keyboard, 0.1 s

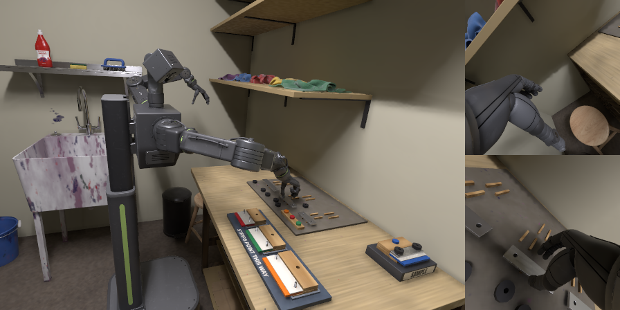R 286 512 1017, 1 100 1, 94 -1 34, 38, tips 13 14 104, 20 64 105, 5 65 105, -8 34 55, -18 33 50. L -193 187 1600, 0 100 0, -92 0 -40, 81, tips 13 10 103, 18 -89 104, 3 -90 105, -11 -90 102, -24 -88 86. Base. Camera 559, 2 31 95, 100 -6 0

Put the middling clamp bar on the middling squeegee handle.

R> d1 f6 x1
